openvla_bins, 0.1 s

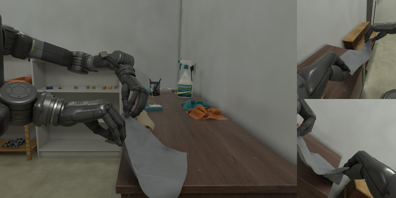R -69 90 556, 59 76 28, 79 -61 0, 0, tips 14 43 124, 21 51 126, 5 47 126, -12 47 122, -28 49 109. L -67 46 766, -21 96 -21, -77 -3 63, 0, tips 9 -42 124, 18 -47 124, 3 -49 126, -12 -47 122, -28 -49 109. Base. Camera 1108, 1 -98 -18

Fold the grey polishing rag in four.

131 119 128 127 127 137 0 128 128 128 128 128 128 128 128 128 128 128 128 128 128 128 130 120 128 120 120 131 0 128 128 128 128 128 128 128 128 128 128 128 128 128 128 128 128 128 128
